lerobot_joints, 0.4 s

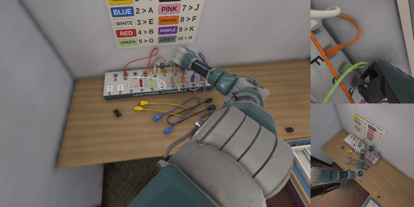R joints 2 59 -5 80 15 -63 36, 443 -634 76, -24 -36 -90, 79 -61 4, 1, tips 12 40 122, 14 68 126, 7 45 63, -10 42 57, -22 42 51. Torso joints 784. Base. Head -45 57. Camera 100 -52 692, 38 -38 -84, -71 -71 0
{"j1.pos": 1.9, "j2.pos": 58.6, "j3.pos": -4.7, "j4.pos": 79.5, "j5.pos": 15.3, "j6.pos": -63.3, "j7.pos": 36.5, "grip.pos": 1, "thumb_x.pos": 12.3, "thumb_y.pos": 40.0, "thumb_z.pos": 121.6, "index_x.pos": 14.5, "index_y.pos": 67.9, "index_z.pos": 125.7, "middle_x.pos": 6.9, "middle_y.pos": 44.5, "middle_z.pos": 62.8, "ring_x.pos": -10.3, "ring_y.pos": 41.9, "ring_z.pos": 56.6, "little_x.pos": -21.8, "little_y.pos": 41.5, "little_z.pos": 50.9, "t1.pos": 784.4, "forward.pos": 0.0, "left.pos": 0.0, "turn_left.pos": 0.0, "pan.pos": -44.8, "tilt.pos": 57.3}

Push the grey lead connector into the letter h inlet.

{"j1.pos": 2.6, "j2.pos": 56.6, "j3.pos": -6.3, "j4.pos": 76.3, "j5.pos": 14.8, "j6.pos": -61.4, "j7.pos": 36.0, "grip.pos": 0, "thumb_x.pos": 19.7, "thumb_y.pos": 71.8, "thumb_z.pos": 103.8, "index_x.pos": 23.3, "index_y.pos": 22.1, "index_z.pos": 103.2, "middle_x.pos": 6.9, "middle_y.pos": 44.6, "middle_z.pos": 62.7, "ring_x.pos": -10.5, "ring_y.pos": 42.0, "ring_z.pos": 56.5, "little_x.pos": -21.5, "little_y.pos": 41.5, "little_z.pos": 50.6, "t1.pos": 783.6, "forward.pos": 0.0, "left.pos": 0.0, "turn_left.pos": 0.0, "pan.pos": -44.8, "tilt.pos": 57.3}
